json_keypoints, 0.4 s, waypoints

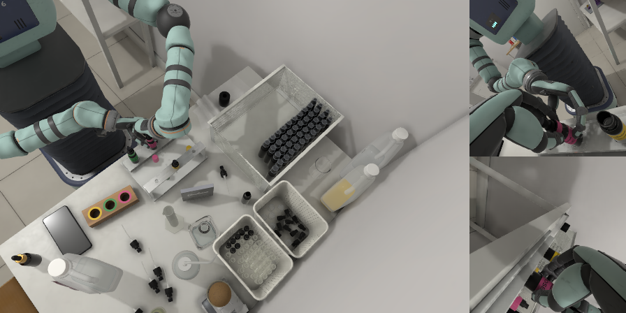R 493 148 45, 95 3 -31, -4 100 0, 17, tips 13 23 104, 18 53 106, 5 53 105. L 498 146 91, 0 0 -100, 84 55 0, 20, tips 13 -24 105, 20 -57 105, 5 -56 106. Base. Camera 917 9 928, -23 32 -92, 66 74 9
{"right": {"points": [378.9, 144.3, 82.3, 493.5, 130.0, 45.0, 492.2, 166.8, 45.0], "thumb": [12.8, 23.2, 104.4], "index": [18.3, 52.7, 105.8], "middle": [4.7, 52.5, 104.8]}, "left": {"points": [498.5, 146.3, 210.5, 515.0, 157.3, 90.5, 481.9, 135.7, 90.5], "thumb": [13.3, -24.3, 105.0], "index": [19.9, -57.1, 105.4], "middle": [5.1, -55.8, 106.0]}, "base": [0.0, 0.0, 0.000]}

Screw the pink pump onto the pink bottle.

{"right": {"points": [378.9, 144.2, 82.4, 493.3, 137.4, 45.1, 492.5, 159.4, 45.1], "thumb": [16.6, 54.1, 90.5], "index": [16.9, 35.1, 98.9], "middle": [4.3, 39.4, 98.5]}, "left": {"points": [498.4, 146.3, 210.5, 519.1, 160.1, 90.5, 477.5, 133.1, 90.5], "thumb": [13.3, -18.7, 105.0], "index": [20.1, -59.9, 105.4], "middle": [5.1, -61.4, 105.5]}, "base": [0.1, 0.1, 0.000]}
